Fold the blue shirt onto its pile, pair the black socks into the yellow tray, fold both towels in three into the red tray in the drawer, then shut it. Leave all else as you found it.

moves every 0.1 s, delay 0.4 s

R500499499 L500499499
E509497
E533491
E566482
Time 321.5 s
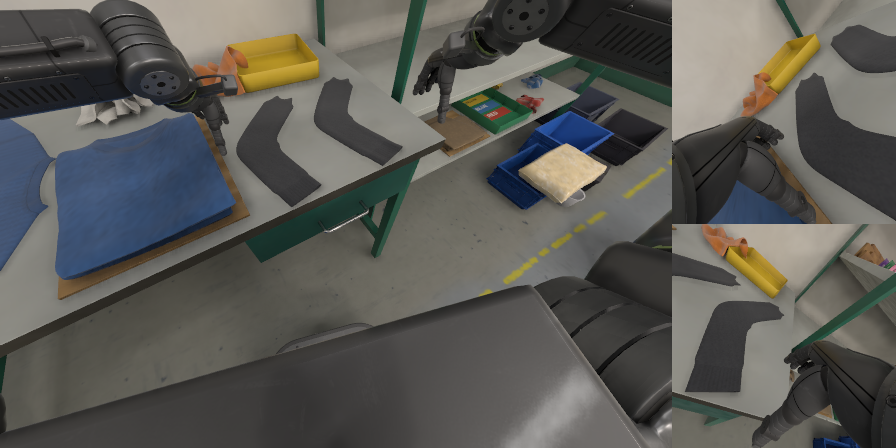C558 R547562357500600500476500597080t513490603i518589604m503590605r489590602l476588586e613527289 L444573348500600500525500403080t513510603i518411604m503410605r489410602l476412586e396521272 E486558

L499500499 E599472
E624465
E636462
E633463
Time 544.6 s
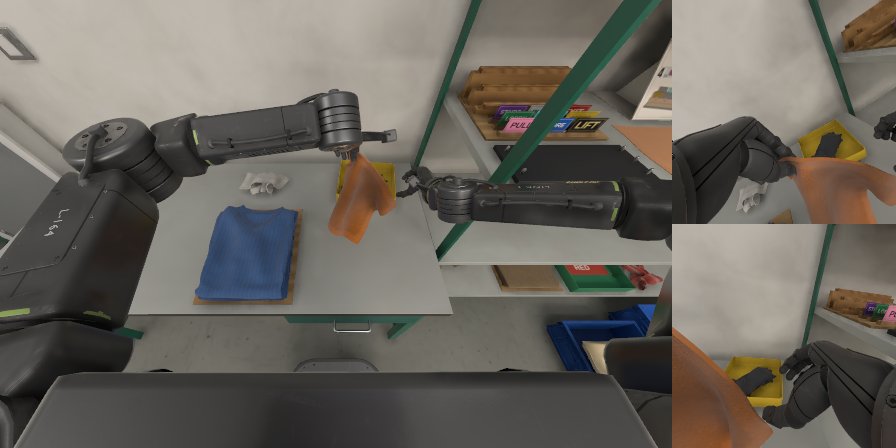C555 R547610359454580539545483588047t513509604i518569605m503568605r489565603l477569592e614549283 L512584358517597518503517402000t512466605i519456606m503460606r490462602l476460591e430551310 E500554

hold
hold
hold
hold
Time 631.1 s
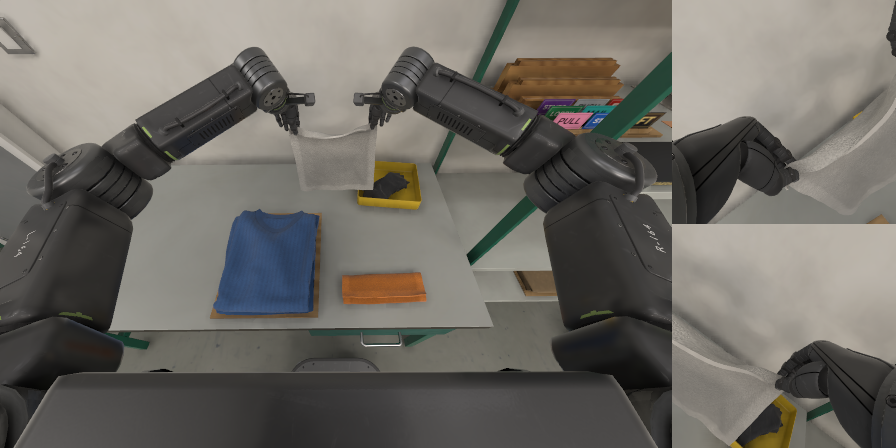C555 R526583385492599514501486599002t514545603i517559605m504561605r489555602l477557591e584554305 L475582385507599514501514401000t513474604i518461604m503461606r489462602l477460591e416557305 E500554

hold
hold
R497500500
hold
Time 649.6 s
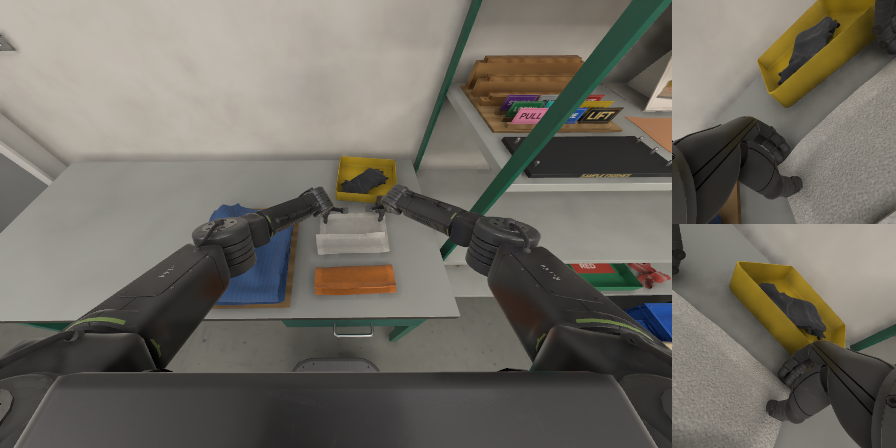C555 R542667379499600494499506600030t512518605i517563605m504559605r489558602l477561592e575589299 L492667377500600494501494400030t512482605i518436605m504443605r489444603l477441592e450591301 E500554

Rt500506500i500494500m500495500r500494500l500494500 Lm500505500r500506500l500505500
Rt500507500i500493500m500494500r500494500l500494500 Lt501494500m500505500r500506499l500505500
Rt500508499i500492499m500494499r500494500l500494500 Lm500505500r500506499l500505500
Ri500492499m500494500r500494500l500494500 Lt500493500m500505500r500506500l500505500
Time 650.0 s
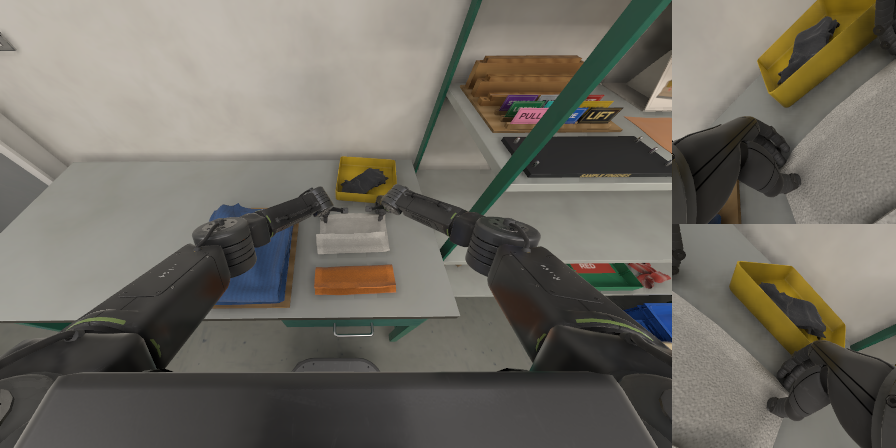C555 R542667379499600494499506600023t512521605i518560606m504553605r489551602l477555592e575589299 L492667377500600493501493400023t512478605i517436605m504449605r489451603l477447592e450591301 E500554

Rt500504499i500493500m500494500r500494500l500494500 Lt500497499m500505500l500505500
Ri500495500m500495500r500495499l500494500 Lm500505500l500505500
Ri500495500m500494500l500495500 Lm500506500l501504500
Ri500493499 Lt501489498i500503500m500501499r500491500l500496500
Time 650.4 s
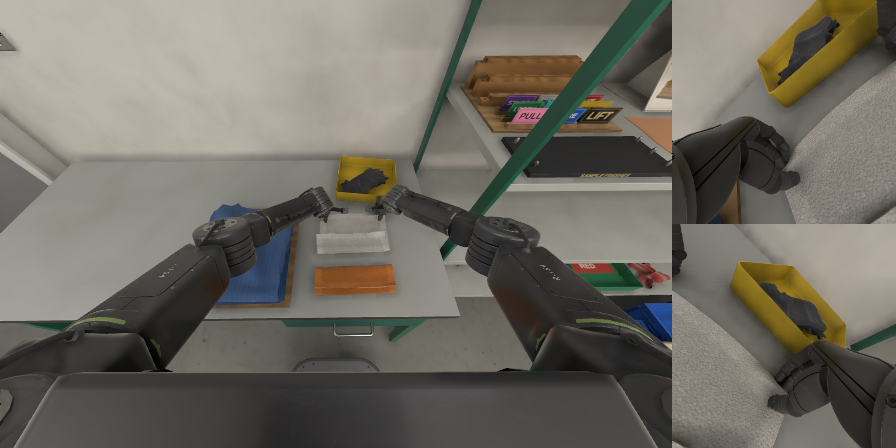C555 R542667379500600493499507600013t512524605i518553606m504546605r489544603l477548592e575589299 L492667377500600493501493400019t512476605i518436605m504454605r489458602l476454592e450591301 E500554

R500502500 Lt503476492i500510498m500503496l501492500
Ri500495499 Lt504465485i500516497m501506495l500492500
Ri500496499m500498499 Lt505466483i500517496m501509495
Lr501500500l500499500
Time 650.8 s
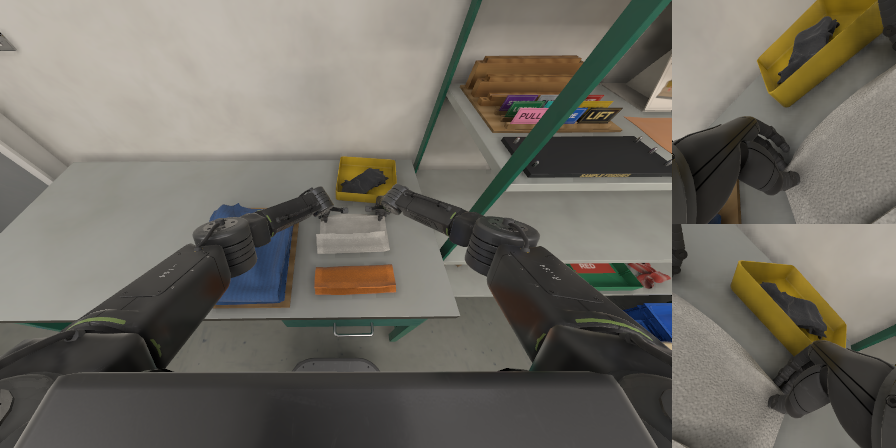C555 R542667379500600493499507600007t512523605i518546606m503541606r489538602l476541592e575589299 L492667377500600493501493400016t512477605i517436605m504460606r489461603l477459592e450591301 E500554

Ri500497499 Lm498513495r500502500l500501500
Rt502518495i499496498m501495497 Lt503470483i499507498m497513494l500502500
Rt504530489i498490495m501492495
Rt505538481i498485492m501489493 Lt503469483m497513494
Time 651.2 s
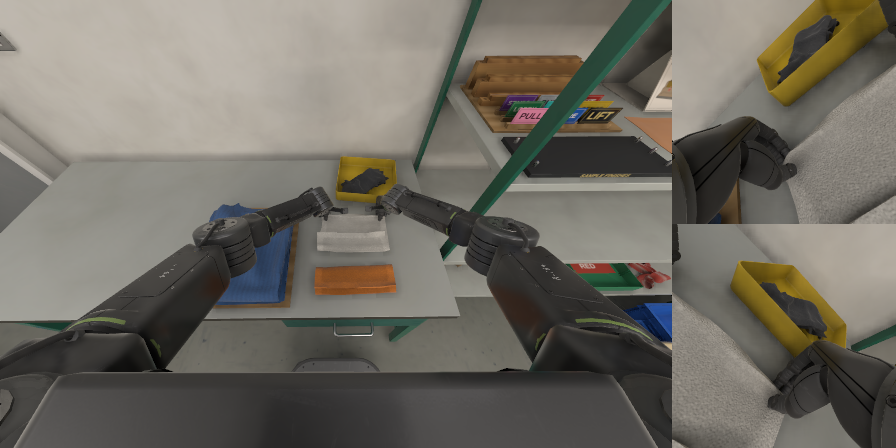C555 R542667379500600493499507600004t512523605i518541605m503539606r489538602l477540592e575589299 L492668377500600493501493400002t514467603i518449603m507456606r489452603l477451592e450591301 E500554

Rt505537482 Lr500501500l500501500
Lm498514494l500501500
Lt503469483i500508497m499515493r500501500
Ri499484492 Ll500501500
Rt505536482 Lr500501500l500501500
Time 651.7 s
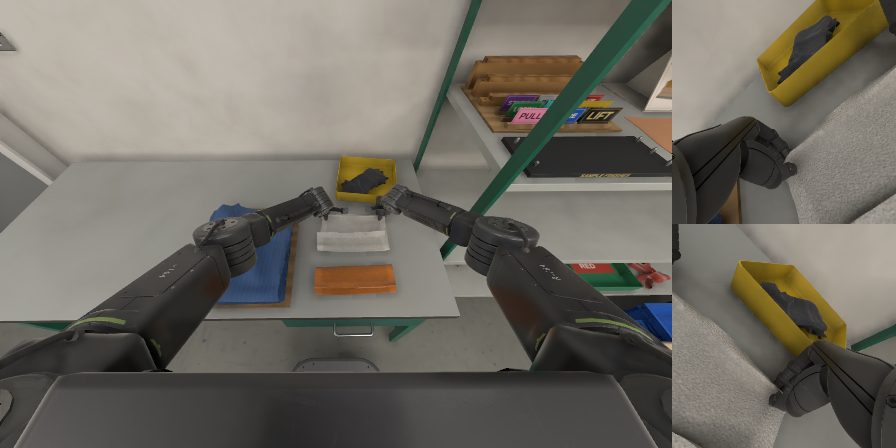C555 R542667379500600493499507600001t512526605i517540604m504540606r489538602l477540592e575589299 L492667377500600493501493400001t514467604i518449603m506456606r489454603l477453592e450591301 E500554

Li499508497
hold
Ri499484491 Lt504469482m501515493
hold
Ll500501500
Li500510496r500501500
hold
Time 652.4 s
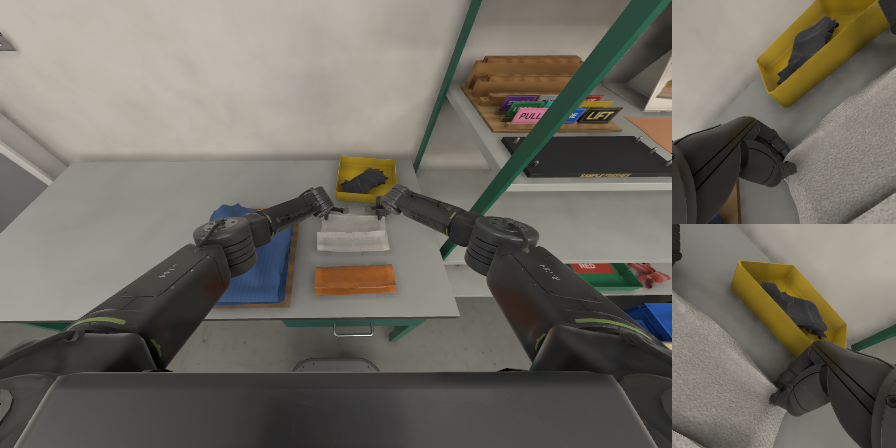C555 R542667379500600493499507600000t512527605i517539604m504540606r489538602l477540592e574589299 L492667377500600493500493400000t514466604i517449603m504456607r489456603l477454592e450591301 E500554

hold
Lt502473484
hold
hold
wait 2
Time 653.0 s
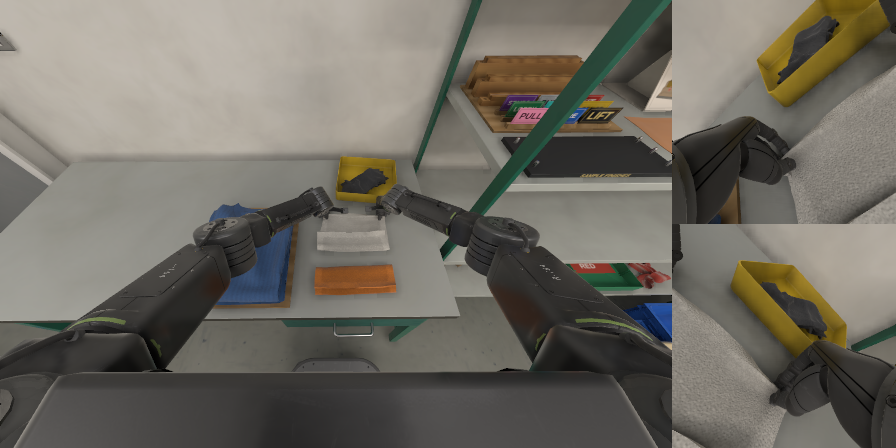C555 R542667379500600493499507600000t512527605i517539604m504540606r489538602l477540592e575589299 L492667377500600493500493400000t516461603i518446604m502460606r489457603l476455592e450591301 E500554

hold
R500499499501500500500 L499500498501500500500
R500497499502500500500 L499497498
R500493498504500500500e508495500 L499493497503499500500e488497502
R499489497505500500500e512494499 L498489495504499500500i499513496
R500486495505500500500 L499486493505500500500
R499486494505500500500 L499486492505500500500r500501500
R500487493505500500500 L499487492505500500500l500501500
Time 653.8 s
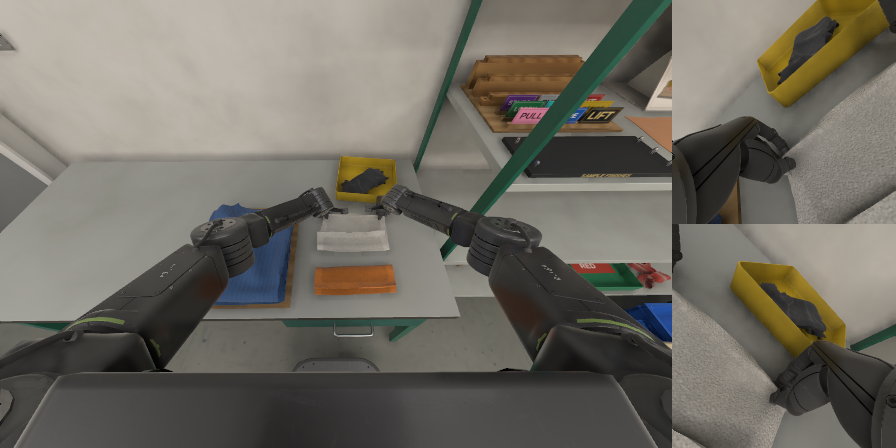C555 R542667378500600494499506600000t512528605i517539604m504540606r489538602l477540592e575588298 L492667376500600494500494400000t516461603i518446604m502460606r489457603l476455592e449591301 E500554

R499487492505500500500 L499488491505500500500
R500488490506500500500 L499489490506500500500t501475484
R500488489506500500500 L500489489506500500500
R500490488506500500500 L500490488506500500500
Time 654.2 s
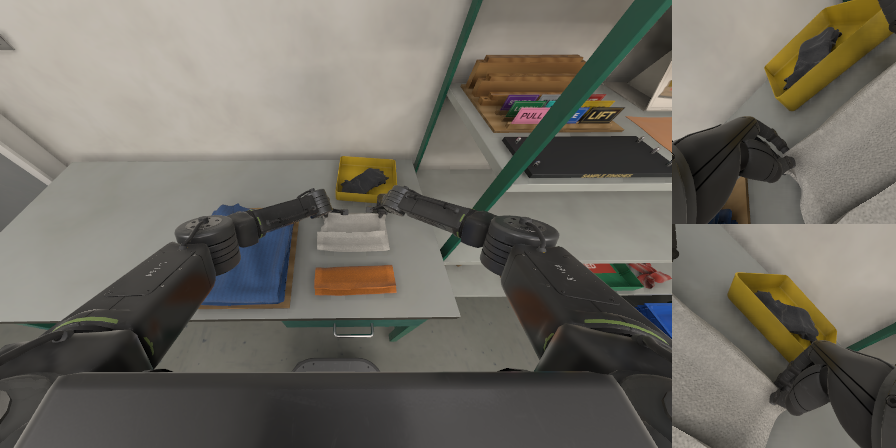C555 R542663377500600500499500600000t512528605i517539604m504540606r489538602l477540592e580586297 L492663375500600500501500400000t516459602i517445604m502460606r489457603l476455592e443590301 E500554

R500490487506500500500 L499491488506500500500
R500492487506500500500 L500493487506500500500
R499493486506500500500 L499493487506500500500
R500494486506500500500 L500494486506500500500
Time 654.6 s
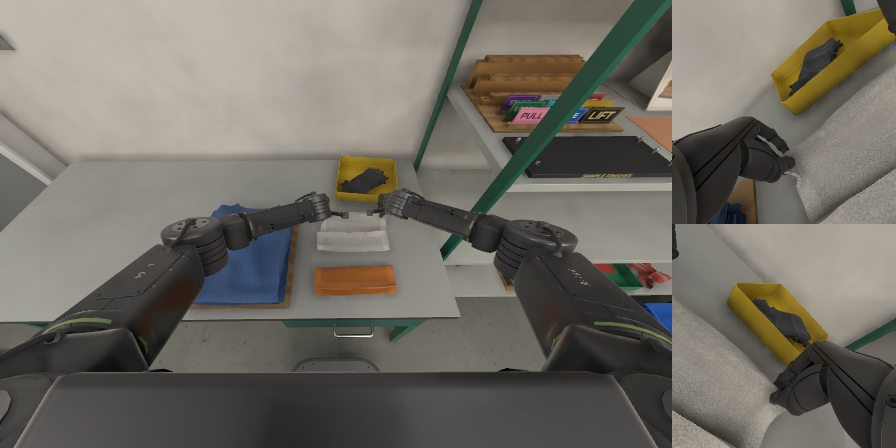C555 R542659375500600506499494600000t512528605i517539604m504540606r489538602l477540592e586586295 L491660372500600506501506400000t516459602i517445604m502460606r489458603l476456592e437590300 E500554

R500494485506500500500 L499495485506500500500e490501496
R500495485506500500500 L500496484506500500500
R499496485506500500500 L500497484506500500500
R500499485506500500500 L500499485506500500500
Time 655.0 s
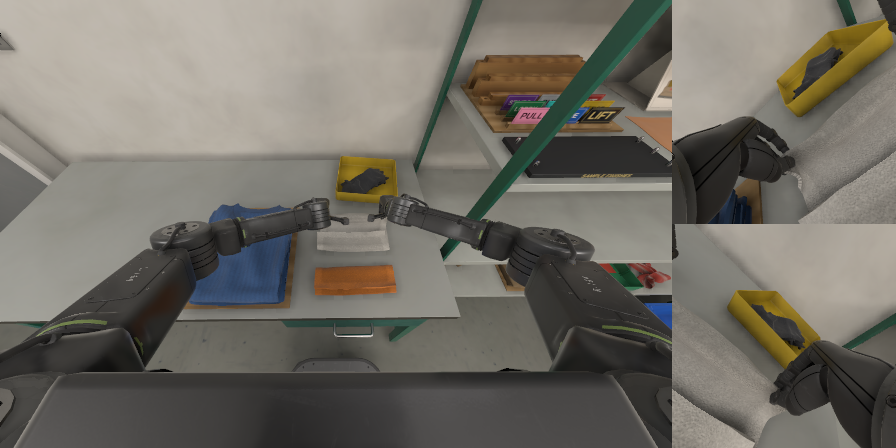C555 R542657371500599512499488599000t512528605i517539604m504540606r489538602l477540592e591587291 L491657369500599513501513401000t516459602i517445604m502460606r489458603l476456592e432591299 E500554

R499501485507500500500 L500501485506500500500
R500503484507500500500 L499503485506500500500
R500503484507500501500 L499505485506500500500
R500504485506500501500e505506491 L500505485506500500500
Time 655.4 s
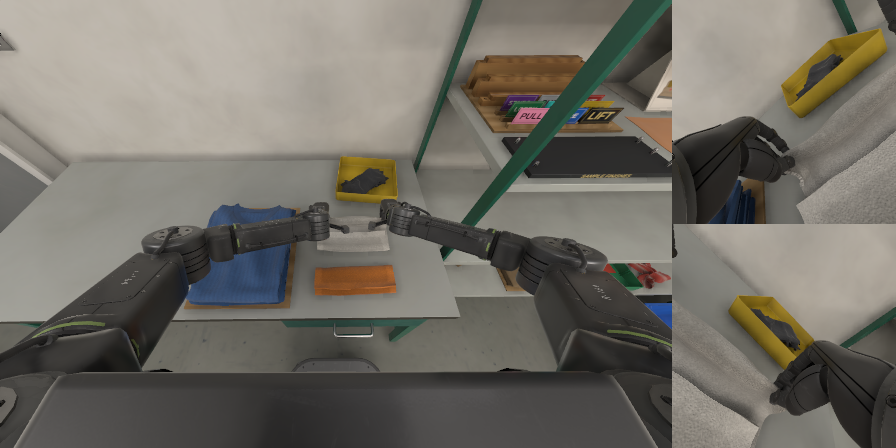C555 R542655366500598520499480598000t512528605i517539604m504540606r489538602l477540592e595589288 L491656364499598520501520402000t516459602i517444604m502460606r489458603l476456592e429592297 E500554

R500505486505500500500 L500505486506500499500
R500506487504500500500 L500506487
R499507488503500500500 L500507488503500500500
R499508488503500500500 L500509488502500500500
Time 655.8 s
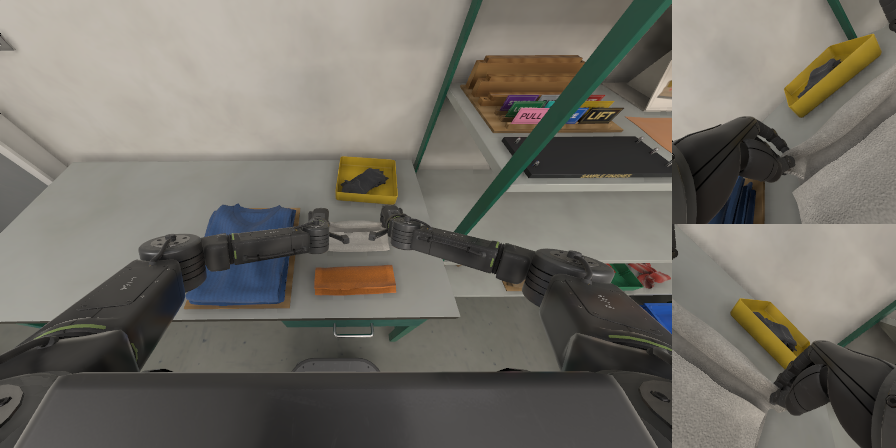C555 R542656362500596528500472596000t512528605i517539604m504540606r489538602l477540592e597591283 L491657359500596527501527404000t516459602i517444605m502460606r489458603l476456592e427595294 E500554

R499508489 L499509488502500500500
R500508490502500500500 L499508490502500500500
R500506493 L499507492
R500504495
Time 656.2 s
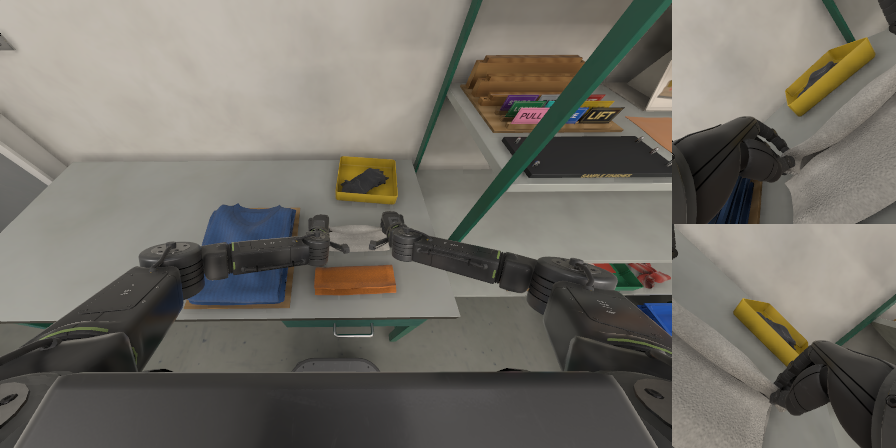C555 R542658358500595532500468595000t512528605i517539604m504540606r489538602l477540592e598593281 L492659355500595532501532405000t516459602i517444605m502460606r489458603l476456592e426598292 E500554

L500502498
hold
hold
hold
